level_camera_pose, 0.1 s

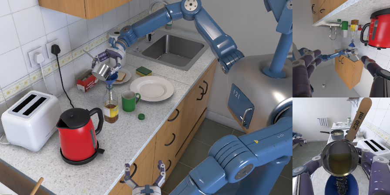R -172 612 996, -47 36 -81, -87 0 50, 68, tips 0 -47 145, 12 39 147, -12 39 146. L 23 760 587, -9 0 100, -100 -1 -9, 100, tips 0 60 145, 12 -58 146, -12 -58 146. Camera 942, 2 61 79, 100 -4 0
R457653499453536419413500550068t500500500i500500500m500500500 L506690397491500600400499491100t500500500i500500500m500500500

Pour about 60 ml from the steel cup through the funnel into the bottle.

R457653499452531418414500550054t500517498i500485497m500485498 L506690397491500600400499491101
